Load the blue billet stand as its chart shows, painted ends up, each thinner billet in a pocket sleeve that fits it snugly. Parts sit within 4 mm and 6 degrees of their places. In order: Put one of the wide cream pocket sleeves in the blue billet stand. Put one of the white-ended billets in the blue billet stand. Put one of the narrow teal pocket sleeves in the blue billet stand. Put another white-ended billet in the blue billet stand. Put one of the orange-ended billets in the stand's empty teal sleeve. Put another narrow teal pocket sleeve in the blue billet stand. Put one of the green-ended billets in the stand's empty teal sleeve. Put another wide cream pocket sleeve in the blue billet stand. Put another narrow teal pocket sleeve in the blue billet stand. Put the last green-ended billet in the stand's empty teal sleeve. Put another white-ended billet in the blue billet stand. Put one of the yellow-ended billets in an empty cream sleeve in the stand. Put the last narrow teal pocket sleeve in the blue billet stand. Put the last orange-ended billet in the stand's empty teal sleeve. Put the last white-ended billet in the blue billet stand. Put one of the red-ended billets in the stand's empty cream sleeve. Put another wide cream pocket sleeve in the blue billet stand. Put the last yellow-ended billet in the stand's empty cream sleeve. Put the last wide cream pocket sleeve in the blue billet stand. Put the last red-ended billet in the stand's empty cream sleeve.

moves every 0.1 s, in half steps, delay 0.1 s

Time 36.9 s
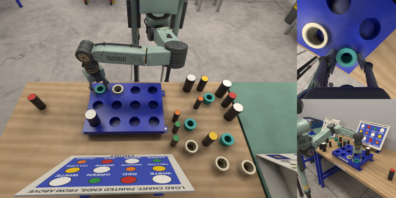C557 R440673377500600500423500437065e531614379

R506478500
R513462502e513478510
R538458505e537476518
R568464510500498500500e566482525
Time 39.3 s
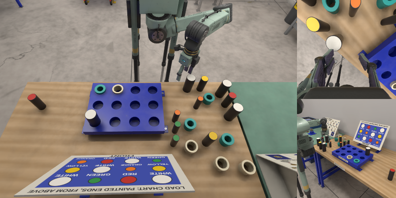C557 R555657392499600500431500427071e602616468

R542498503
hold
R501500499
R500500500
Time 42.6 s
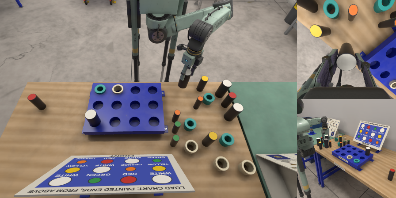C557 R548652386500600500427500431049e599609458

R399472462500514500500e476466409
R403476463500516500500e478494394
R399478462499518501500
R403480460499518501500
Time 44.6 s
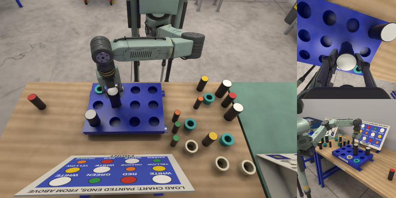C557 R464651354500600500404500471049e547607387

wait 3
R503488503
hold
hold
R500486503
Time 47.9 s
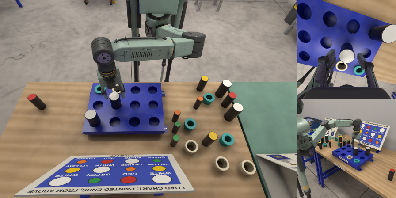C557 R466650352500600499404500471062e548607387

R569500428
R579508429e530514508
R590514435e537514512
R594516445500502500500e541512516
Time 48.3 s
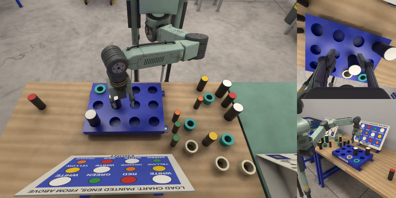C557 R481651337500600499404500471062e554611388

R601516458
R602516470
R609518486
R608516499e563512542
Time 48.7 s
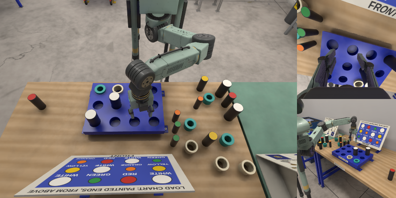C557 R502654329500600500404500472062e565615393

R609516514e567506552
R604516527
R600516537
R595518544
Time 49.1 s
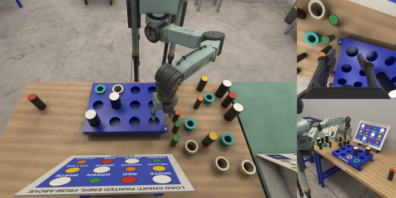C557 R524657333500600499404500472062e580617405

R581514544e553510560
R560510536e537502550
R534506520e519504526
Re506504506
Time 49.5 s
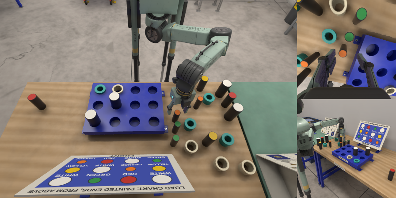C557 R539660341500600499404500472062e589620415

hold
R500500500
hold
hold
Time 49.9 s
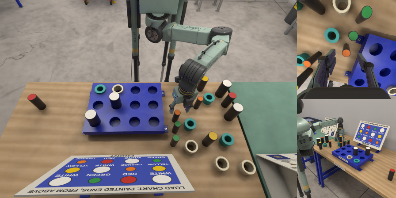C557 R540660341500600499404500472062e589620415

hold
R499502499
hold
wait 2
R501518501500500500484
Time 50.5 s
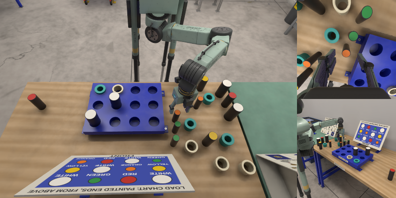C557 R540661341500600500404500472062e588620415

R501538501
R501554501
R501556501e508524503
R501544501
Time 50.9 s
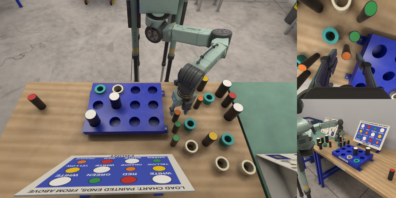C557 R540669341500600500404500471046e590625415

R500528500
R500514500
hold
hold
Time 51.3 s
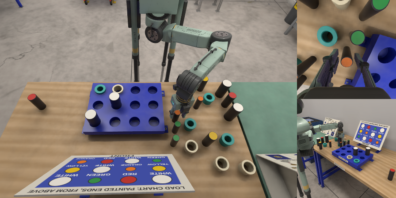C557 R540674341500600500404500471046e591626415

hold
hold
R499500499500500500473
hold
hold
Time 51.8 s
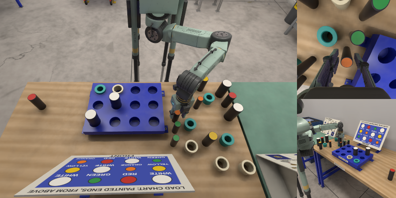C557 R540674341500600500404500471039e591626415

hold
hold
hold
hold
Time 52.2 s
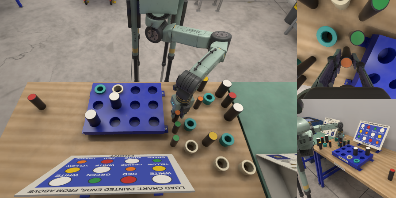C557 R540674341500600500404500471029e591626415

hold
R501494501
R499472501
R496444504
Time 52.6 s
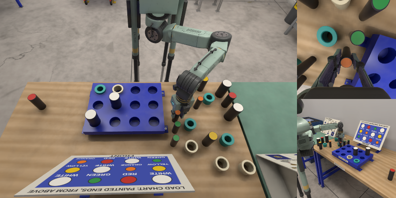C557 R540673341500600500404500471029e590626415

R480424514e489458500
R464418526e486454500
R443430542e486458500
R427446551e484462498
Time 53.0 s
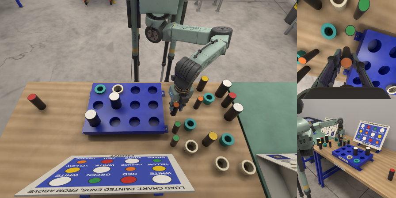C557 R533658346500600499404500471029e588618415

R414460555e480466491
R407470557e476472484
R404478554e472474477
R403484549e466472474
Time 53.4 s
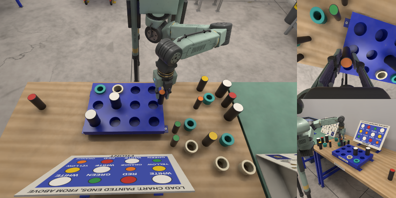C557 R515652358501600499404500471029e584611413

R397486546e458468468
R397486544e452468465
R396486542e445470461
R396486537e440490447
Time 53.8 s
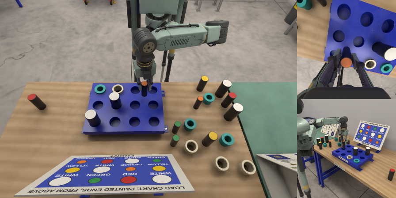C557 R494649367501600499404500471029e574605406

R398488532e434504438
R392486529e425494442
R391486525e415496444
R392488521e410504445
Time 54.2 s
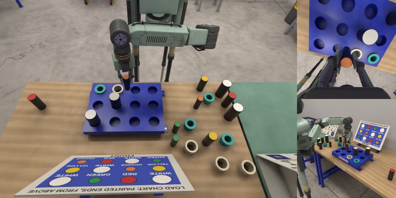C557 R472647373501600500404501471029e558604394

R392492518
R394498514
R395504513e404508462
R407516507e413528462
